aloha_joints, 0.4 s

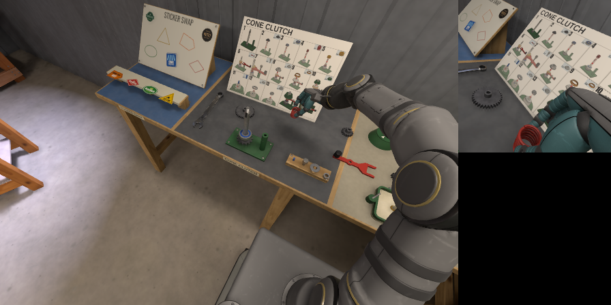R joints -2 28 17 88 36 38 -30, 538 248 975, -21 37 -91, 87 49 0, 13, tips 13 21 104, 12 56 105, 6 38 53. Torso joints 499. Base. Camera 1 195 1459, 48 28 -83, 50 -87 0
[-0.035, 0.487, 0.297, 1.529, 0.627, 0.658, -0.521, 0.16, 0.013, 0.021, 0.104, 0.012, 0.056, 0.105, 0.006, 0.038, 0.053, 0.499, 0.000, 0.000, 0.000]

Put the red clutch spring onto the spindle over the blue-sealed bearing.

[-0.264, 0.331, 0.271, 1.568, 0.485, 0.632, -0.182, 0.00, 0.014, 0.032, 0.101, 0.014, 0.046, 0.103, 0.006, 0.038, 0.053, 0.499, 0.000, 0.000, 0.000]
